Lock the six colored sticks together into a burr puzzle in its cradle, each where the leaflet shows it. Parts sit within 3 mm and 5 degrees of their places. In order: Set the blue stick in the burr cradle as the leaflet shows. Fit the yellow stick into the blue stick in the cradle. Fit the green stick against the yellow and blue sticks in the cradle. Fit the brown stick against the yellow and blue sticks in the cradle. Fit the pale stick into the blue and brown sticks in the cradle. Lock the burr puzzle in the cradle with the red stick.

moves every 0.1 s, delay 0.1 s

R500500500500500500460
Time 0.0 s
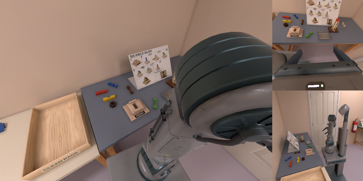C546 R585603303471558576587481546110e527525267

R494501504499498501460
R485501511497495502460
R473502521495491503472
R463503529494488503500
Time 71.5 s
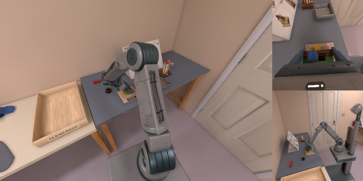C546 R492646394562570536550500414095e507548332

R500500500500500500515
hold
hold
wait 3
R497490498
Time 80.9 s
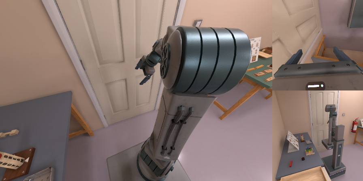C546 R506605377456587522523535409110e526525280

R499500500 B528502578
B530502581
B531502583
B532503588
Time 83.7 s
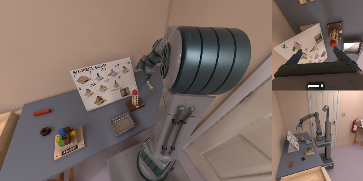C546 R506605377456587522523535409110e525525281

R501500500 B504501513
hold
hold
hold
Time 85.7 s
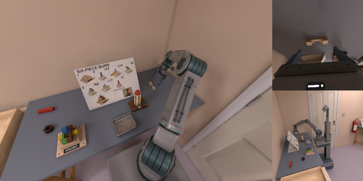C546 R543644413455588486530500405110e561565339

R500499500
hold
hold
R498506499499499503500
R496512499498499507500
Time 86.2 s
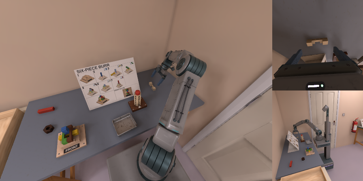C546 R544644413456589486530500405110e561566339

R494519499497499510500
R493521498496500511500
R493522497496499512500
R495521498496500511500
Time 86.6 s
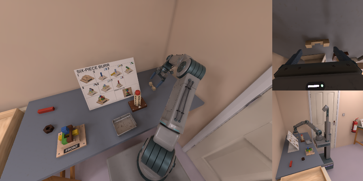C546 R542650413446582482531500405110e565572342

R496518499497500510500
R496514499497500508500
R498510499498500505500
R499507499499500503500
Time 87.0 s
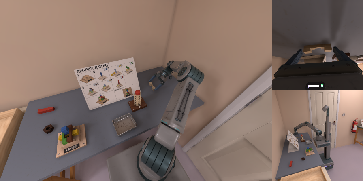C546 R540658413435573479531500405110e569582345

hold
R500501500500500501500
hold
hold
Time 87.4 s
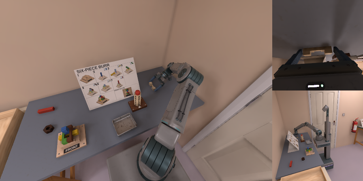C546 R540660412433571478531500405110e570584346

hold
R499500500500500500460
R499500500500500500460
R500500500500500500460
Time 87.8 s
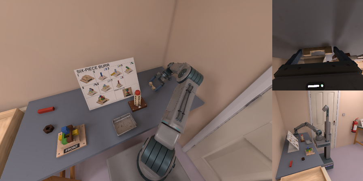C546 R539660412433571478531500405097e570584346

R500500500500500500490
R500500500500500500490
R500500500500500500490
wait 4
R500489499
R502480499500501498500
R507476496503506491500
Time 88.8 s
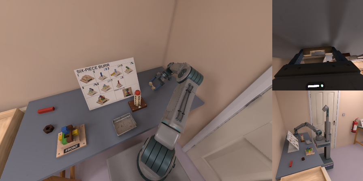C546 R539659412433571478531500405095e570584345

R513481492505512483500
R520486485505517476500
R526492481504519472500
R529497479503519471500
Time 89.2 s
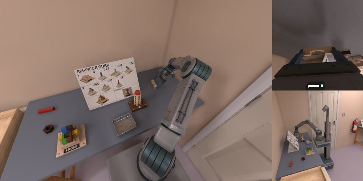C546 R544651409446584490517500402095e566566336

R529498477501519470500
R529499476499519470500
R529500475497519470500
R529500475495519471500
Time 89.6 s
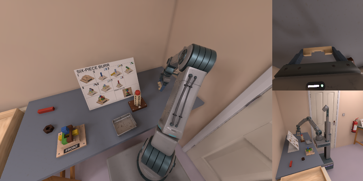C546 R555650400483598501490500401095e553548326

R529500473493519471500
R529499472490519472500
R528500471488519472500
R527502471486520473500
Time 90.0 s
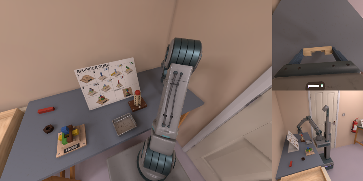C546 R567651389520598492464500407095e538543325

R525505472485519474500
R521507476486517477500
R516509481487514481500
R510508487490510487500
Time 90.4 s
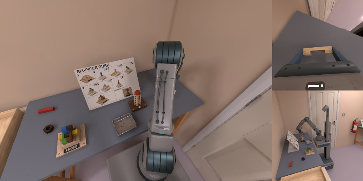C546 R577652378546582466441500419095e529548334

R506506492493506492500
R503503496497503496500
hold
hold
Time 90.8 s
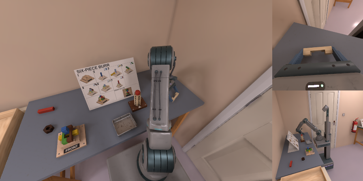C546 R580655374552571453433500426095e527555340

hold
R499504500500500501500
R499509500
R500510500499500501500
R500509500
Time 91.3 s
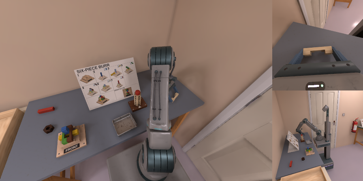C546 R580656374551572453433500426095e527555341

R500506500
R500505500
R500503500
R500503500
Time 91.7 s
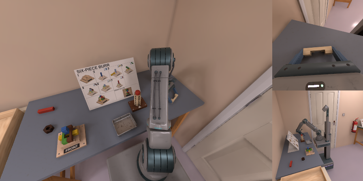C546 R580659374551571452433499426095e528557342

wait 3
R500501500
hold
R500502500
hold
hold
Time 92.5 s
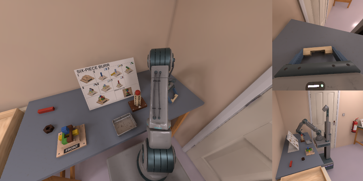C546 R580660374551571452433499426095e528558343

R500502500501500500515
hold
hold
hold
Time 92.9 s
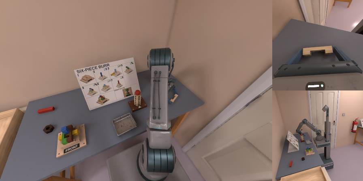C546 R580660374552571453433500426110e527558343

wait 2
R500500500503500504500
R500499500507500509500
R500499500513500514500
R500498500516500517500
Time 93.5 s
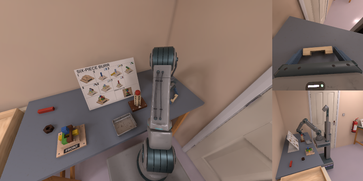C546 R579660374546578457433499426110e529556341

R500498500518500520500
R500498501519500523500
R499499501520500524500
R500499500521501524500
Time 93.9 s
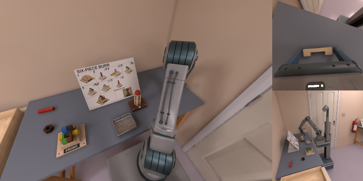C546 R579660374521596480433499426110e539546329

R499500500521501523500
R500500500521500523500
R500500500521500524500
R500500500520500524500
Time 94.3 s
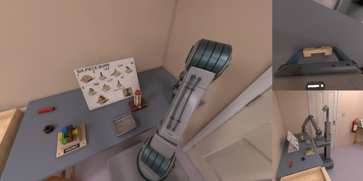C546 R579660374491599509433500426110e554541315

R499501500520500524500
R499501501520500523500
R500501501519501521500
R499501500516500519500
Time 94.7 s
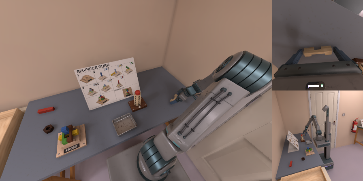C546 R579660375462586535433500426110e573545302

R498501500512500514500
R499500500508500509500
R499499500504500505500
hold
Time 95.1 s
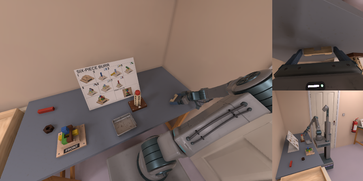C546 R578660375448572547433500426110e587553292

hold
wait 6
R498500501
R497500502
hold
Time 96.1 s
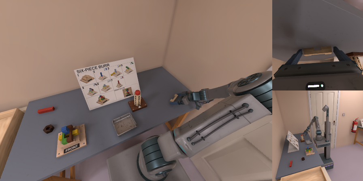C546 R578660375448571547433500426110e588554292

hold
hold
R500500500501500500460
R500500500501500500460
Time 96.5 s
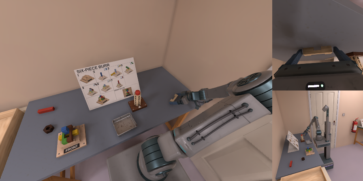C546 R578660375448571547433500426110e588554292

R500500500500500500460
R500500500500500500490
R500500500500500500490
R500500500500500500490
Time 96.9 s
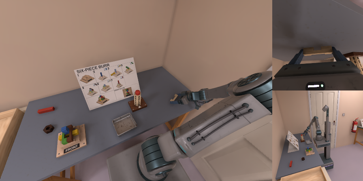C546 R578660375448571548433500426095e589554292

hold
hold
hold
hold
R499489500
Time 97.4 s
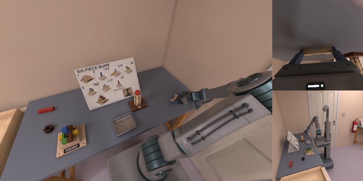C546 R578660375448571548433500426095e589554292

R497476499499501499500
R491461496497501497500
R485452492495502494500
R479444490493502492500
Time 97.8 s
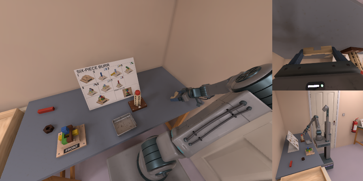C546 R575649374450573546432500427095e582548290

R475440488492503492500
R472439488491503492500
R470441488491503491500
R463445491491503491500
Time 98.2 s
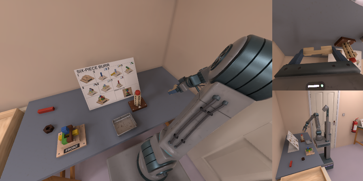C546 R565626370462584539428500430095e553531285

R455451494491503492500
R447460498491503492500
R442469501491503492500
R438478504491503492500
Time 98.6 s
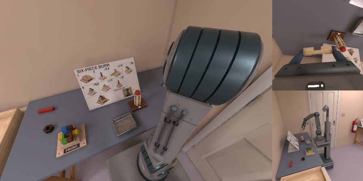C546 R547608368474592529425500434095e526525279

R435484507491503493500e477501495
R434491509490503493500e491501502
R433496509490503493500
R433499508490503493500
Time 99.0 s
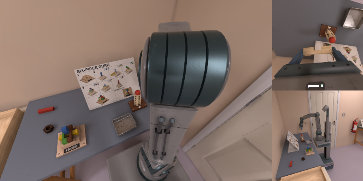C546 R522602371486598517422500437095e516525276

R433500505490503493500
R433501499490504493500
R433502492490504493500
R434502481489504493500e507512548
